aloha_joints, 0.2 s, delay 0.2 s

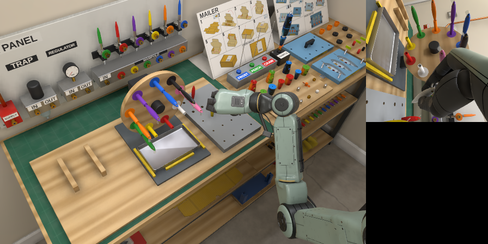R joints 105 24 112 50 -84 -81, 96 -632 957, 5 -73 -68, 93 -21 29, 0, tips 18 41 148, 22 69 150, 8 53 77, -14 51 67. Torso joints 513. Base. Camera 517 27 1732, -28 -61 -74, -92 39 3
[1.824, 0.421, 1.951, 0.870, -1.461, -1.421, 0.00, 0.018, 0.041, 0.148, 0.022, 0.069, 0.150, 0.008, 0.053, 0.077, -0.014, 0.051, 0.067, 0.513, 0.000, 0.000, 0.000]

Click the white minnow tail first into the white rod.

[1.855, 0.207, 2.018, 1.170, -1.268, -2.004, 0.00, 0.021, 0.051, 0.146, 0.023, 0.060, 0.147, 0.008, 0.054, 0.076, -0.014, 0.052, 0.067, 0.513, 0.000, 0.000, 0.000]
